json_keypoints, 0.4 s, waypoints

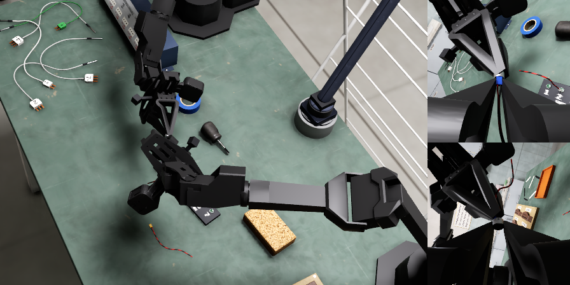R 408 -37 182, 27 96 -1, 31 -10 -95, 9. L 429 -13 189, -27 -81 -52, -46 58 -67, 5. Camera 817 582 1227, -37 -43 -82, -84 53 10
{"right": {"points": [376.2, -152.3, 183.5, 403.9, -35.2, 195.3, 412.7, -38.1, 168.2]}, "left": {"points": [461.3, 84.0, 251.4, 423.2, -6.0, 180.7, 434.6, -20.4, 197.2]}}

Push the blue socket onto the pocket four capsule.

{"right": {"points": [376.0, -152.2, 183.5, 401.6, -34.5, 202.4, 415.0, -38.8, 161.1]}, "left": {"points": [460.4, 83.0, 252.2, 423.2, -8.3, 183.1, 432.3, -20.0, 196.5]}}
